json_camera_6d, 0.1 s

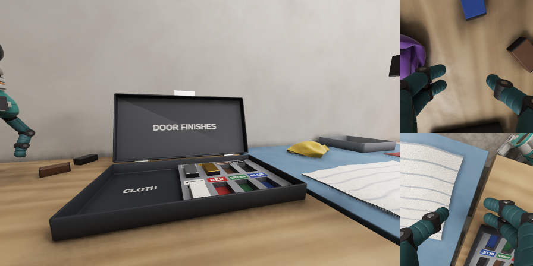R 338 12 196, 0 99 13, -85 7 -53, 46, tips 0 -32 146, 12 31 147, -12 31 147. L -462 52 304, 0 99 14, 7 -14 99, 53, tips 0 36 146, 12 -35 147, -12 -35 147. Base. Camera 190, 0 -99 -14
{"right": {"position": [0.338, 0.012, 0.196], "rotation": [0.532, 0.113, -0.839, -0.847, 0.070, -0.528], "gripper": 0.046, "thumb": [0.000, -0.032, 0.146], "index": [0.012, 0.031, 0.147], "middle": [-0.012, 0.031, 0.147]}, "left": {"position": [-0.462, 0.052, 0.304], "rotation": [-0.998, -0.004, 0.065, 0.065, -0.143, 0.988], "gripper": 0.053, "thumb": [0.000, 0.036, 0.146], "index": [0.012, -0.035, 0.147], "middle": [-0.012, -0.035, 0.147]}, "base": [0.000, 0.000, 0.000]}

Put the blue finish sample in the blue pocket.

{"right": {"position": [0.338, 0.012, 0.196], "rotation": [0.534, 0.113, -0.838, -0.846, 0.071, -0.529], "gripper": 0.046, "thumb": [0.000, -0.031, 0.146], "index": [0.012, 0.031, 0.146], "middle": [-0.012, 0.030, 0.147]}, "left": {"position": [-0.512, 0.064, 0.311], "rotation": [-1.000, -0.002, -0.023, -0.022, -0.143, 0.990], "gripper": 0.054, "thumb": [0.000, 0.036, 0.146], "index": [0.012, -0.035, 0.147], "middle": [-0.012, -0.035, 0.147]}, "base": [0.000, 0.000, 0.000]}
